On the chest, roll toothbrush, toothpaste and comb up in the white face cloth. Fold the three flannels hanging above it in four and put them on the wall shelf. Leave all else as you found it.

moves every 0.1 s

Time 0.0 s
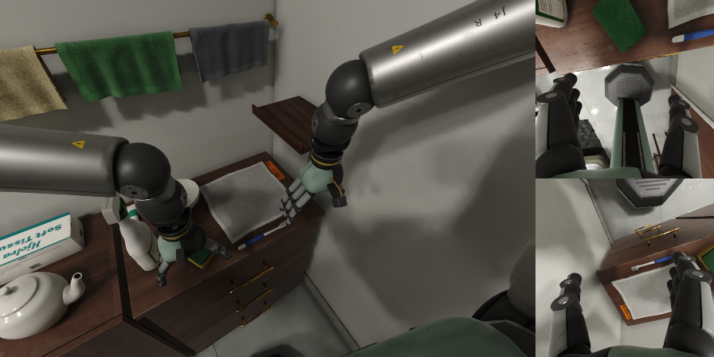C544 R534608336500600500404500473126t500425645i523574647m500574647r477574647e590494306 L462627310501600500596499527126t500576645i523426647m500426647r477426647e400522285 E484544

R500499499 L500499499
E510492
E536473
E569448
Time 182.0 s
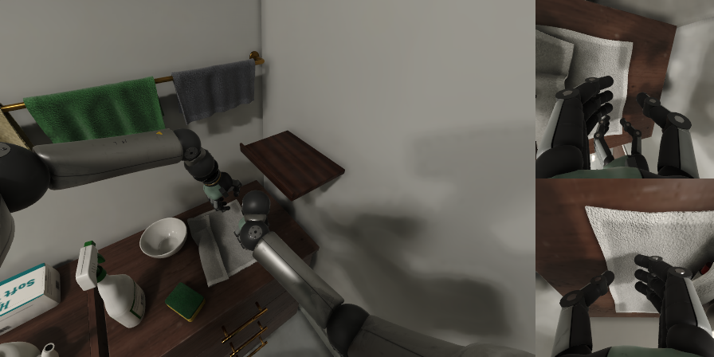C542 R490665359491597522417505444029t500475645i523522647m500522647r477522647e547631280 L471645384519593531578467553033t500526645i523475647m500475647r477475647e413551307 E492542

L502525503496500506500
R501501500498500500500 L503526503496500506500
R501502500497500501500 L504525504495500507500
R501503500496500501500 L504524503495500507500
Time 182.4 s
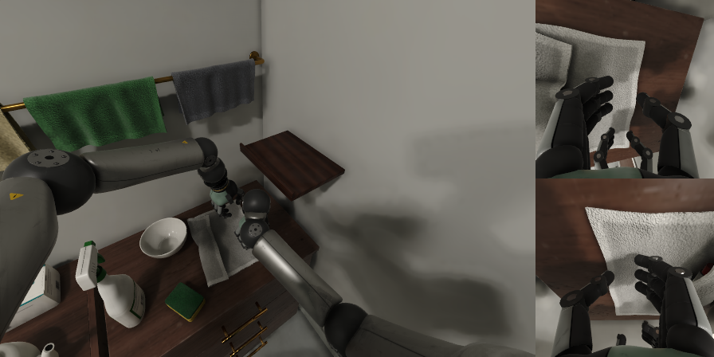C542 R491666359490598519417503444029t500475645i523522647m500522647r477522647e545631280 L472657385511597523581478554033t500526645i523475647m500475647r477475647e426556311 E492542

R501503499496500500500 L505521503496500507500
R501502500497500500500 L504519502496500507500
R501502500497500500500 L505516502496500507500
R501501499 L504512501497500506500
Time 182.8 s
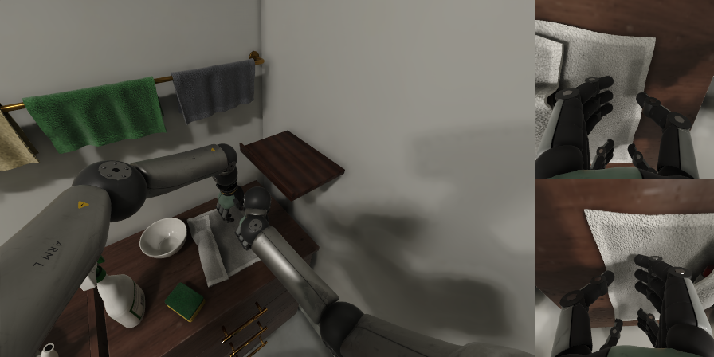C542 R491668359490599514417499444029t500475645i523522647m500522647r477522647e543630280 L473666387501599516583490555033t500526645i523475647m500475647r477475647e444563312 E492542

R501501499498500500500 L504508500498500504500
L502502500499499502500
hold
hold
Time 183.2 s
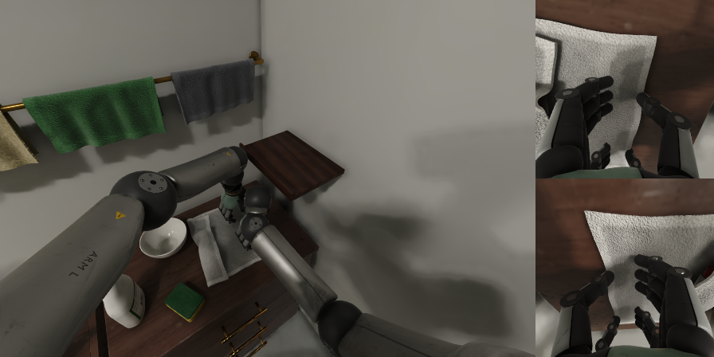C542 R491668359490599512417498444029t500475645i523522647m500522647r477522647e542629281 L474668387497599514583495556033t500526645i523475647m500475647r477475647e453567311 E492542

hold
hold
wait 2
L499498497
hold
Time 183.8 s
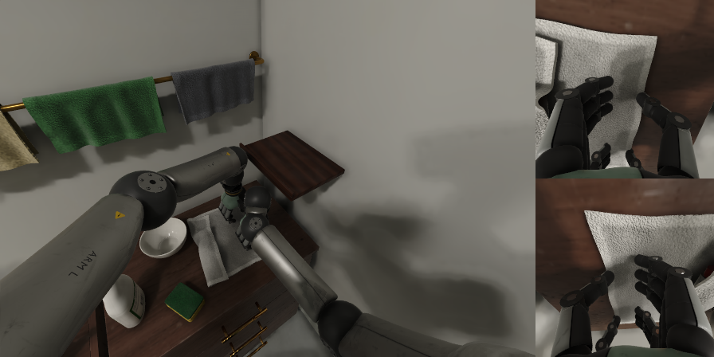C542 R491668359490599512417498444029t500475645i523522647m500522647r477522647e542629281 L474668387497599514583495556033t500526645i523475647m500475647r477475647e453567311 E492542

hold
hold
R500500499 L500500497
R500501499 L500501497500500501500
R500502499 L499503497499500501500
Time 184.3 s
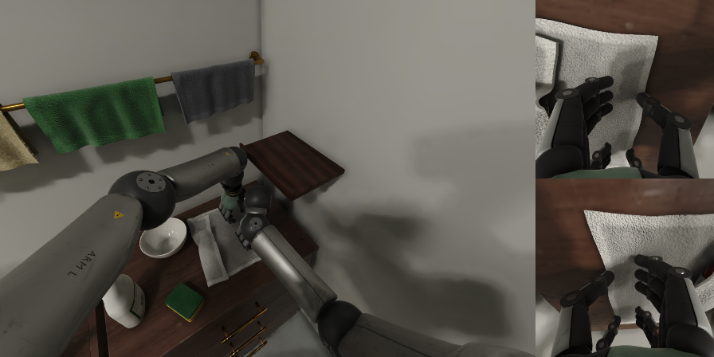C542 R491669359490599512417498444029t500475645i523522647m500522647r477522647e542629281 L474668387496599514583495556033t500526645i523475647m500475647r477475647e453567311 E492542

R500503499 L499503498
R500503499500500499500 L499504498499500501500
R500503499 L499504497
R500504499 L500503497499500501500e515509496
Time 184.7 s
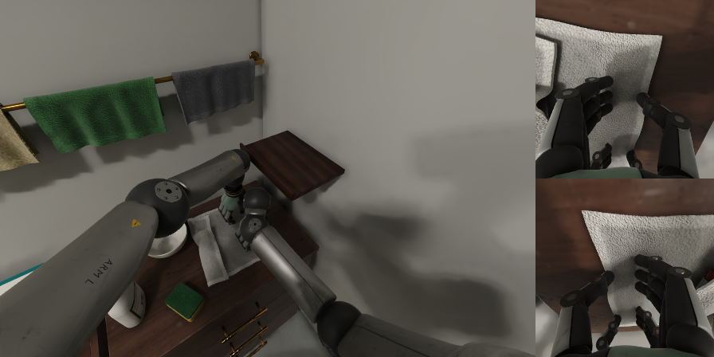C542 R491670359491599512417499444029t500475645i523522647m500522647r477522647e542629281 L474670387496599513583497556033t500526645i523475647m500475647r477475647e458570311 E492542

R500498499 L500499498500500500500
hold
hold
hold
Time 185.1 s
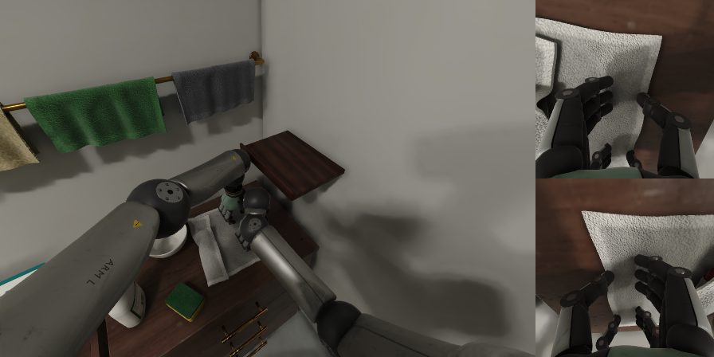C542 R491670359491599512417499444029t500475645i523522647m500522647r477522647e542629281 L474670387496599512583497556033t500526645i523475647m500475647r477475647e459571310 E492542

hold
R501500499 L500499497
R502500498501500501500 L499499496501500501500
R502500498502500501500 L499499494
R502500497502500501500 L499499493502500501500
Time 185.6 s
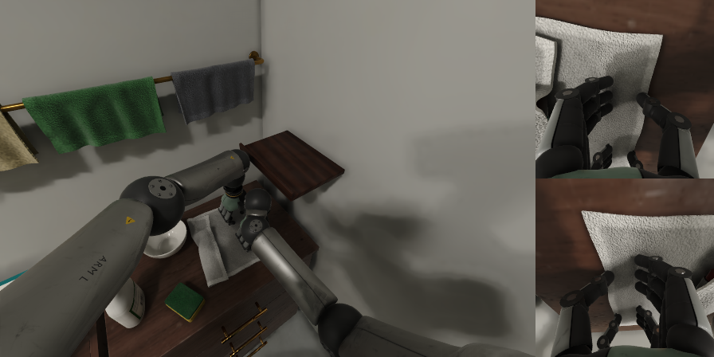C542 R491670359490599513417499444029t500475645i523522647m500522647r477522647e542630279 L474670386495599513583497556033t500526645i523475647m500475647r477475647e455569311 E492542

R502502497 L498500493
R502503498 L498501494501500500500
R501504498 L499502496
R501505498 L500503497
